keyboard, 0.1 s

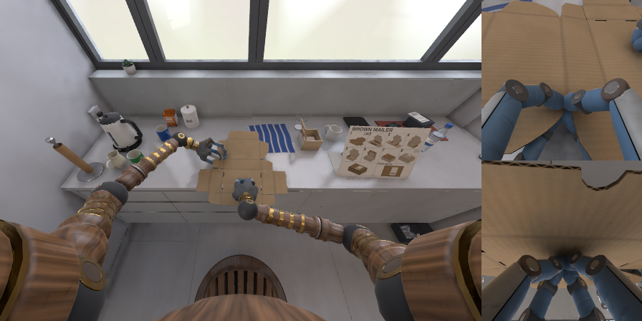R 19 802 469, -3 61 79, -73 -56 40, 0, tips 0 -4 178, 9 5 179, -1 12 181, -11 3 180. L -102 777 639, 83 55 1, 33 -48 -81, 7, tips 0 15 169, 12 4 168, -2 -12 168, -13 -2 169. Base. Head 0 52. Camera 827, 0 79 62, 100 0 0

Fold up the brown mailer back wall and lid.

R> d1 r3 L> f1 x7
